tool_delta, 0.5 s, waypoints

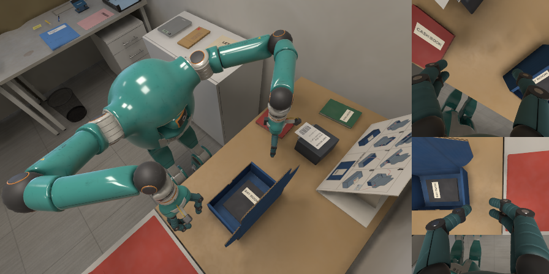R -137 661 155, 22 97 -15, -74 6 -67, 31, tips 0 -25 146, 12 23 147, -12 24 147. L 160 764 467, 0 100 0, -15 0 -99, 117, tips 0 68 145, 12 -66 146, -12 -66 146. Base. Camera 1678, -12 83 54, 99 14 0

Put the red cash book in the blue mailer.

R500500500500500500501t500500500i500500500m500501500 L522339516500500567503t500501500i500498500m500498501
